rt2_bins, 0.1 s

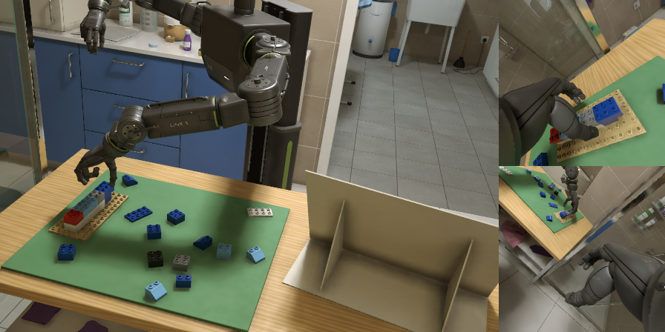R 438 -242 267, 0 0 -100, 61 79 0, 53, tips 13 6 104, 20 72 106, 6 72 105, -8 34 55, -18 33 50. L 587 268 84, -2 -3 -100, -81 59 0, 53, tips 13 -6 104, 20 -72 106, 6 -72 105, -8 -34 52, -18 -33 47. Base. Camera 863 1365 742, -48 -74 -47, -86 50 9

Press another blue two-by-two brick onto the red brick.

0 128 128 128 128 128 128 87 128 128 128 128 128 128 128 128 128 128 128 128 128 128 128 134 137 128 125 129 152 86 128 128 128 128 128 128 128 128 128 128 128 128 128 128 129 128 128 128
